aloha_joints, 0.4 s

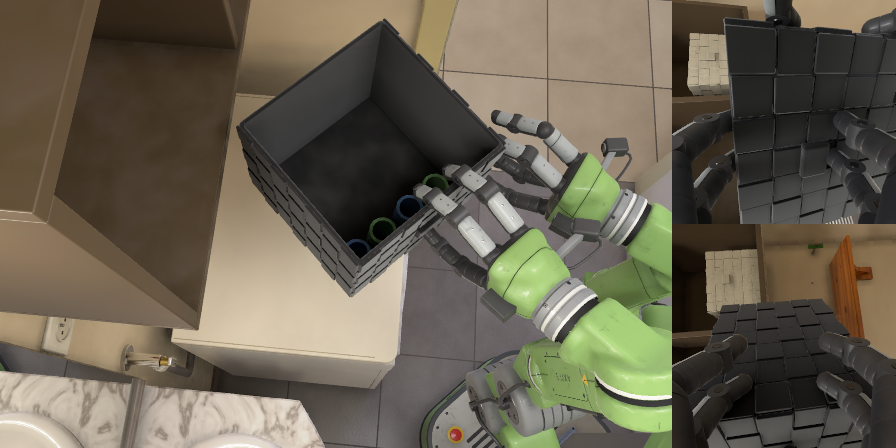R joints -44 52 87 44 113 119 -40, 494 40 1528, 95 29 -8, -8 1 -100, 55, tips 18 -36 147, 18 35 147, -18 36 147, -18 -35 146. L joints -21 81 89 18 95 150 115, 468 147 1575, 96 1 -28, -28 0 -96, 68, tips 18 46 147, 18 -38 146, -18 -37 150, -18 44 150. Torso joints 609. Camera 360 377 2234, 24 -19 -95, -64 -77 -1
[-0.363, 1.415, 1.551, 0.314, 1.663, 2.625, 2.002, 0.54, 0.018, 0.046, 0.147, 0.018, -0.038, 0.146, -0.018, -0.037, 0.150, -0.018, 0.044, 0.150, -0.761, 0.908, 1.519, 0.764, 1.969, 2.083, -0.697, 0.44, 0.018, -0.036, 0.147, 0.018, 0.035, 0.147, -0.018, 0.036, 0.147, -0.018, -0.035, 0.146, 0.609]

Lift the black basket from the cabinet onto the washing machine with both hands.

[-0.365, 1.406, 1.556, 0.322, 1.672, 2.619, 2.008, 0.51, 0.018, 0.046, 0.147, 0.018, -0.034, 0.145, -0.018, -0.032, 0.150, -0.018, 0.032, 0.149, -0.764, 0.901, 1.526, 0.761, 1.971, 2.081, -0.698, 0.44, 0.018, -0.036, 0.147, 0.018, 0.036, 0.147, -0.018, 0.035, 0.146, -0.018, -0.035, 0.146, 0.608]
